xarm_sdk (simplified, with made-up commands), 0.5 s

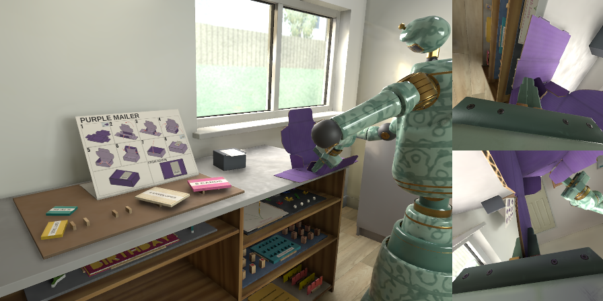R 583 -117 141, 8 100 -5, -98 9 16, 3. L 427 160 45, 58 -12 -81, 81 -5 59, 0. Base. Camera -157 1382 440, 66 -72 -23, -74 -68 1
right.set_servo_cartesian([583.3, -116.7, 141.3, 107.6, 80.3, -167.3])
right.set_gripper_position(19)
left.set_servo_cartesian([426.9, 159.9, 45.1, 143.8, 3.9, 83.9])
left.set_gripper_position(0)
base.move(0.0, 0.0, 0.0)

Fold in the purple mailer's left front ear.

right.set_servo_cartesian([583.8, -116.9, 141.0, 108.5, 80.3, -166.6])
right.set_gripper_position(0)
left.set_servo_cartesian([436.3, 107.0, 55.0, 158.2, 4.2, 83.9])
base.move(0.1, 0.0, 0.0)
